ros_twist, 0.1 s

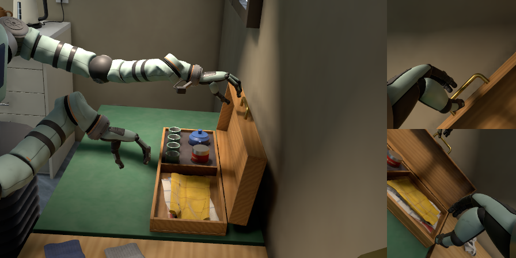R 519 -166 957, 29 2 -96, 95 8 29, 50, tips 12 8 105, 18 71 106, 3 71 105. L 785 81 1064, 66 -3 -75, -75 3 -66, 26, tips 13 -20 105, 18 -58 106, 3 -58 105. Base. Camera 630 -1145 1483, 3 92 -40, 100 0 8

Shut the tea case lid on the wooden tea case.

right_twist: {linear: {x: -0.065, y: -0.003, z: 0.024}, angular: {x: -0.03, y: -0.10, z: -0.04}}
right_gripper: {position: 0.050}
right_thumb: {thumb_x: 0.000, thumb_y: 0.000, thumb_z: 0.000}
right_index: {index_x: 0.000, index_y: 0.000, index_z: 0.000}
right_middle: {middle_x: 0.000, middle_y: 0.000, middle_z: 0.000}
left_twist: {linear: {x: 0.063, y: 0.001, z: 0.019}, angular: {x: 0.04, y: -0.19, z: 0.09}}
left_gripper: {position: 0.026}
left_thumb: {thumb_x: 0.000, thumb_y: 0.000, thumb_z: 0.000}
left_index: {index_x: 0.000, index_y: 0.000, index_z: 0.000}
left_middle: {middle_x: 0.000, middle_y: 0.000, middle_z: 0.000}
cmd_vel: {linear: {x: 0.000, y: 0.000}, angular: {z: 0.00}}
